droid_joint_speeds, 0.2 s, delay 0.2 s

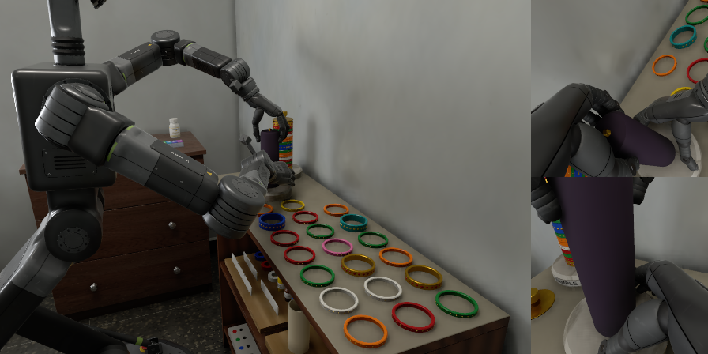R joints 59 21 -77 90 -151 32 -96, 525 109 45, -1 70 -72, 97 17 16, 96, tips 15 -13 121, 21 105 125, 4 105 125, -13 105 121, -28 103 103. L joints 119 39 -117 105 80 -47 47, 524 113 187, 0 1 -100, -89 45 1, 52, tips 15 -14 124, 22 -81 125, 4 -81 126, -12 -75 122, -27 -77 109. Torso joints 270. Base. Camera 119 -982 475, 32 89 -34, 94 -34 -1

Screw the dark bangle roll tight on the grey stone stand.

[-0.01, 0.00, 0.00, -0.02, 0.00, -0.02, 0.00, 0.00, 0.000, 0.000, 0.000, 0.000, 0.000, 0.000, 0.000, 0.000, 0.000, 0.000, 0.000, 0.000, 0.000, 0.000, 0.000, -0.75, 0.04, 0.93, -0.62, 1.03, -0.66, -2.46, 0.62, 0.000, 0.000, 0.000, 0.000, 0.000, 0.000, 0.000, 0.000, 0.000, 0.000, 0.000, 0.000, 0.000, 0.000, 0.000, 0.006, 0.000, 0.000, 0.00]
